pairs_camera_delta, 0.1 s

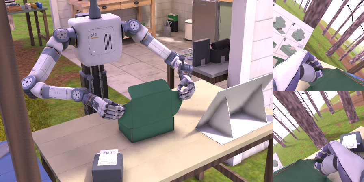R -66 83 1524, 96 20 20, 12 39 -91, 0, tips 15 37 123, 21 51 124, 4 52 125, -13 55 121, -28 58 109. L 215 12 1647, -64 59 -49, -72 -25 65, 0, tips 15 -39 124, 20 -52 124, 4 -53 126, -12 -56 122, -28 -55 109. Base. Camera 880, -5 -91 -40

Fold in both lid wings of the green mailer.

R: position x=-1 y=+0 z=+0 rotation rx=+0.1 ry=-0.1 rz=+0.1 thumb thumb_x=+1 thumb_y=+11 thumb_z=-4 index index_x=-1 index_y=-5 index_z=-2 middle middle_x=+0 middle_y=-5 middle_z=-2 ring ring_x=+1 ring_y=-2 ring_z=+0 little little_x=+0 little_y=+0 little_z=+0 | L: position x=+0 y=+0 z=+0 rotation rx=+0.0 ry=-0.1 rz=+0.1 thumb thumb_x=+1 thumb_y=-13 thumb_z=-4 index index_x=+0 index_y=+4 index_z=-1 middle middle_x=+0 middle_y=+7 middle_z=-3 ring ring_x=+0 ring_y=+1 ring_z=+0 little little_x=+1 little_y=+0 little_z=+0 | base forward=+0 left=+0 turn_left=+0.0
